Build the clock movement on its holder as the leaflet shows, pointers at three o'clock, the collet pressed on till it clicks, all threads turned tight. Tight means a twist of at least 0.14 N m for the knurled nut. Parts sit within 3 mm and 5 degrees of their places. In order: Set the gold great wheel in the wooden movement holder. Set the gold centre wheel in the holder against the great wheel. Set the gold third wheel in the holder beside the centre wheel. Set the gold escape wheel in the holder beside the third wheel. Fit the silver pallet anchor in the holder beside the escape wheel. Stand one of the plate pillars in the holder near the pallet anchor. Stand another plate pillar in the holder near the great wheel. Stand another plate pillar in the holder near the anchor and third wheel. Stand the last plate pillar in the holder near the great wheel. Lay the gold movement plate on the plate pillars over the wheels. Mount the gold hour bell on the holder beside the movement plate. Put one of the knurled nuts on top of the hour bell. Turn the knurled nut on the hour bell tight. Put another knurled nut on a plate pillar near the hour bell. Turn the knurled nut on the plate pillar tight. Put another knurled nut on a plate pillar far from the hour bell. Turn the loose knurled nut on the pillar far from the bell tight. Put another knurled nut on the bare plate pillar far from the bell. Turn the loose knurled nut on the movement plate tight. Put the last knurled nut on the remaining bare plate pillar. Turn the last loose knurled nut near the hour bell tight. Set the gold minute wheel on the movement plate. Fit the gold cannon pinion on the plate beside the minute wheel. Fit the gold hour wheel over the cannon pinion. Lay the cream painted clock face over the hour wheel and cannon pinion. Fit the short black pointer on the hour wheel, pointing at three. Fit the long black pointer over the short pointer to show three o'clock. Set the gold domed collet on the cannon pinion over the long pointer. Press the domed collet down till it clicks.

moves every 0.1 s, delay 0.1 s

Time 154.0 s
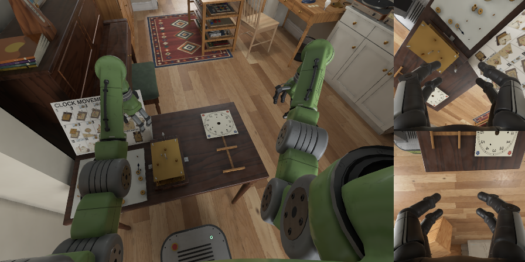C555 R595642379500600500478500598069t518457646i518543647m482543647r482457647e566598309 L436642359500600500416500554070t519543647i518457647m482457647r482543647e443606286

hold
hold
L498500499
hold
hold
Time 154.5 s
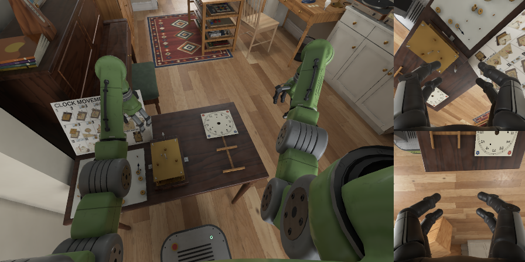C555 R595642379500600500478500598069t518457646i518543647m482543647r482457647e566598309 L436642359500600500416500554070t519543647i518457647m482457647r482543647e443606286

hold
hold
R499503498e500503502 L500503498e500504502
R499510498e500511502 L500511498e500511502
R499518499e500518502 L499519498e499518502
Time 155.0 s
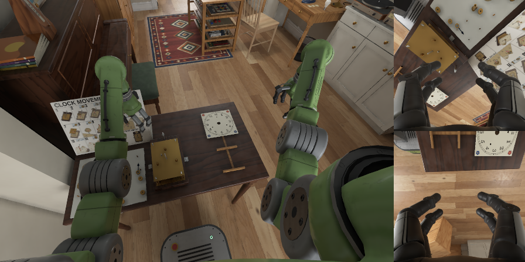C555 R595642379500600500479500598069t518457646i518543647m482543647r482457647e566597309 L436642359500600500416500554070t519543647i518457647m482457647r482543647e443606287

R499524499e500523502 L499524499e499523502
R499525499e500524502 L499525499e499525502
R499524498e500524502 L499524498e500524502
R499521498e500522502 L499522498e500522502
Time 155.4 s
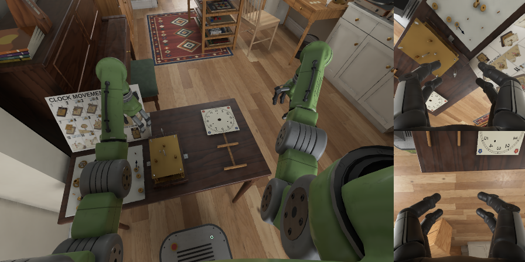C555 R595643379500600500478500598069t518457646i518543647m482543647r482457647e566597309 L436643359500600500416500554070t519543647i518457647m482457647r482543647e443606286

R499519498e500521502 L499521498e500521502
R500518499e500520502 L499520498e500521502
R499517499e500519503 L499518498e500519502
R499512499e500515503 L500512499e499515503
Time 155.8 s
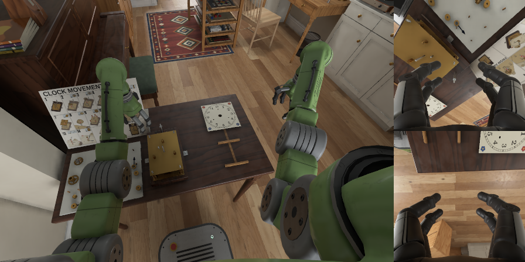C555 R595643380500600500478500598069t518457646i518543647m482543647r482457647e566597309 L436644359500600500416500554070t519543647i518457647m482457647r482543647e443606286

Re501508503 Le499507503
hold
R499498498500500500500 L499499498
hold
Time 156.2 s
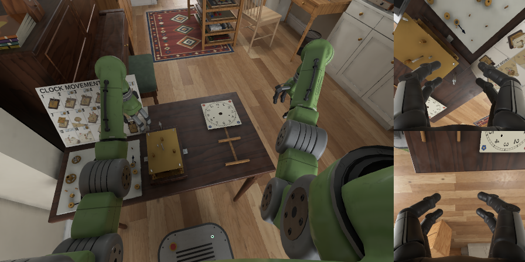C555 R595642380500600500478500598069t518457646i518543647m482543647r482457647e566598310 L436642359500600500416500554070t519543647i518457647m482457647r482543647e443606287

R499500498
B501500501
B504500509
B510501524
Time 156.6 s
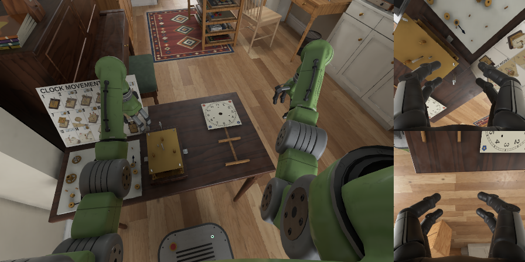C555 R595642380500600500478500598069t518457646i518543647m482543647r482457647e566598310 L436642359500600500416500554070t519543647i518457647m482457647r482543647e443607287

B517501539
B523502552
B527503562
B530504569
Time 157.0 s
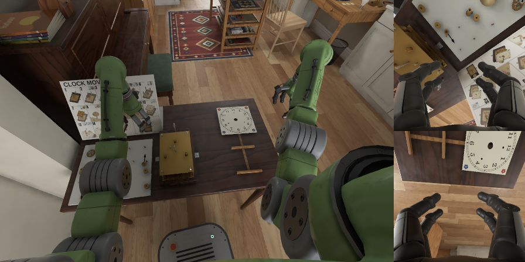C555 R594642380500600500478500598069t518457646i518543647m482543647r482457647e568598308 L435642360500600500416499554070t519543647i518457647m482457647r482543647e444607288

B531504571
B529504569
B527503563
B523503555
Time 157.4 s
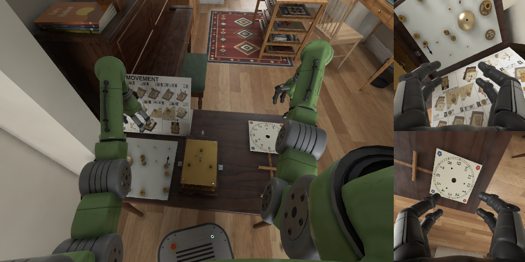C556 R594642379500600500478500598069t518457646i518543647m482543647r482457647e569598306 L436643359500600500416500554070t519543647i518457647m482457647r482543647e445607286

B518502543
B512501528
B506500513
hold
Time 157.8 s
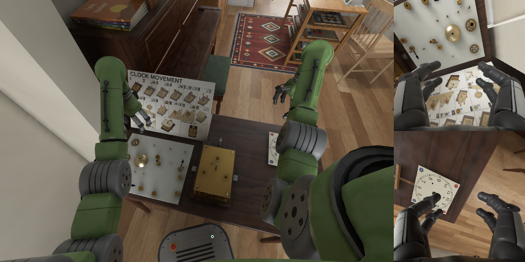C556 R595642379500600500478500598069t518457646i518543647m482543647r482457647e568598308 L437643359500600500416500554070t519543647i518457647m482457647r482543647e444607285

hold
hold
hold
hold
